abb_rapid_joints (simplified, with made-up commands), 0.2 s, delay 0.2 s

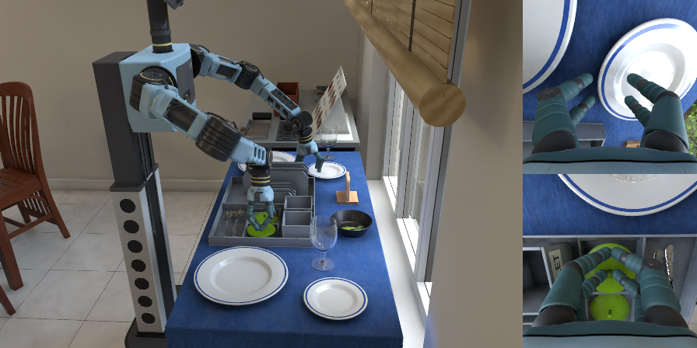R joints 73 38 -115 107 -119 75 80, 361 -184 817, -1 -24 -97, -100 0 1, 0, tips 19 -5 131, 19 8 131, -19 11 131, -19 -11 131. L joints 61 47 -96 74 -113 53 52, 522 317 786, 17 5 -98, 95 25 17, 45, tips 19 30 131, 19 -31 131, -19 -30 131, -19 30 131. Torso joints 781. Base. Camera 523 -1453 1591, -11 90 -42, 99 10 -4
T_ROB_R: MoveAbsJ [72.5,37.6,-115.2,106.8,-118.6,75.3,80.1], v10, fine, tool0;
T_ROB_R: g_MoveTo 0.0;
T_ROB_R: Set_thumb [18.6,-4.6,130.7];
T_ROB_R: Set_index [18.6,8.5,130.7];
T_ROB_R: Set_middle [-18.6,11.1,131.4];
T_ROB_R: Set_ring [-18.6,-11.1,131.4];
T_ROB_L: MoveAbsJ [60.9,47.2,-95.7,74.4,-112.9,52.7,52.1], v10, fine, tool0;
T_ROB_L: g_MoveTo 44.7;
T_ROB_L: Set_thumb [18.6,30.3,130.9];
T_ROB_L: Set_index [18.6,-30.6,130.9];
T_ROB_L: Set_middle [-18.6,-30.2,130.9];
T_ROB_L: Set_ring [-18.6,30.2,131.0];
Set_torso [781.2];
Set_base [0.0,0.0,0.0];

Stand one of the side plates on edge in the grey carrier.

T_ROB_R: MoveAbsJ [70.2,36.0,-115.8,103.4,-120.0,73.2,79.8], v80, fine, tool0;
T_ROB_R: Set_thumb [18.6,-1.8,129.7];
T_ROB_R: Set_index [18.6,4.9,129.4];
T_ROB_R: Set_middle [-18.6,4.0,128.8];
T_ROB_R: Set_ring [-18.6,-4.0,128.8];
T_ROB_L: MoveAbsJ [60.0,46.1,-95.7,72.4,-113.0,51.4,51.7], v40, fine, tool0;
T_ROB_L: Set_thumb [18.6,29.9,131.5];
T_ROB_L: Set_index [18.6,-30.7,130.8];
T_ROB_L: Set_middle [-18.6,-30.2,130.6];
T_ROB_L: Set_ring [-18.6,30.5,130.4];
